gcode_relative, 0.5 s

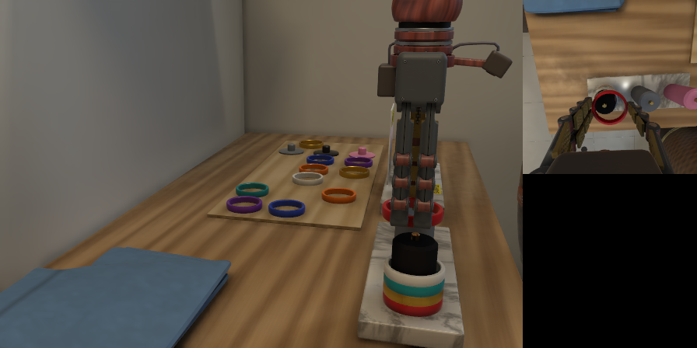R 438 382 159, 0 -1 -100, -10 -99 1, 71. Base. Camera 505 1030 372, 17 -95 -27, -98 -18 -1

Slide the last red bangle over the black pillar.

G91 G1 X-5.3 Y10.5 Z-3.7 A0.3 B0.3 C0.3 S63.2
